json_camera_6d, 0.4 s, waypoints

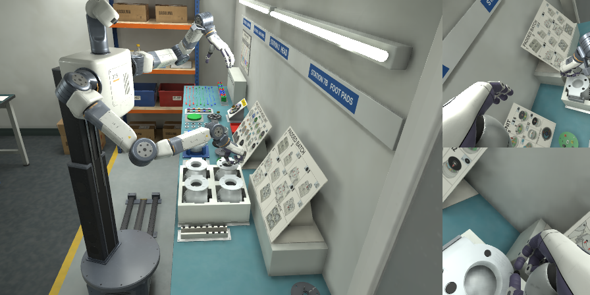R 64 81 1465, -1 88 47, 97 -11 24, 0, tips 17 35 106, 19 56 108, 7 44 71, -10 41 62, -21 40 57. L -18 -416 1551, -4 88 46, -81 -30 51, 96, tips 15 21 118, 21 -114 119, 4 -115 121, -13 -115 117, -28 -113 96. Base. Camera 929, 4 -88 -47
{"right": {"position": [0.064, 0.081, 1.465], "rotation": [-0.261, -0.458, 0.850, 0.965, -0.114, 0.235], "gripper": 0.000, "thumb": [0.017, 0.035, 0.106], "index": [0.019, 0.056, 0.108], "middle": [0.007, 0.044, 0.071], "ring": [-0.010, 0.041, 0.062], "little": [-0.021, 0.040, 0.057]}, "left": {"position": [-0.018, -0.416, 1.551], "rotation": [-0.590, 0.353, -0.726, -0.806, -0.304, 0.508], "gripper": 0.096, "thumb": [0.015, 0.021, 0.118], "index": [0.021, -0.114, 0.119], "middle": [0.004, -0.115, 0.121], "ring": [-0.013, -0.115, 0.117], "little": [-0.028, -0.113, 0.096]}, "base": [0.000, 0.000, 0.000]}

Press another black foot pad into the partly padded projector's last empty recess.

{"right": {"position": [0.063, 0.090, 1.469], "rotation": [-0.260, -0.459, 0.850, 0.965, -0.118, 0.232], "gripper": 0.000, "thumb": [0.017, 0.035, 0.106], "index": [0.018, 0.055, 0.107], "middle": [0.007, 0.044, 0.071], "ring": [-0.010, 0.041, 0.062], "little": [-0.021, 0.040, 0.057]}, "left": {"position": [-0.018, -0.416, 1.550], "rotation": [-0.590, 0.353, -0.726, -0.806, -0.304, 0.508], "gripper": 0.096, "thumb": [0.015, 0.021, 0.118], "index": [0.021, -0.115, 0.118], "middle": [0.004, -0.116, 0.120], "ring": [-0.013, -0.115, 0.117], "little": [-0.028, -0.113, 0.096]}, "base": [0.000, 0.000, 0.000]}
